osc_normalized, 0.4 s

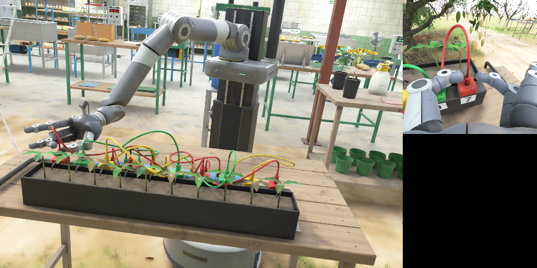R 907 -241 131, 98 3 -21, 3 -100 0, 24, tips 0 -25 157, 30 125 157, 0 23 160, -30 124 157. Base. Camera 1640 535 572, -87 -36 -34, -41 91 9

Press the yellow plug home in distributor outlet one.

[-0.112, -0.002, 0.037, 0.000, 0.000, 0.000, 0.68, 0.000, 0.000, 0.000, 0.000, 0.000, 0.000, 0.000, 0.000, 0.000, 0.000, 0.000, 0.000, 0.000, 0.000, 0.000]
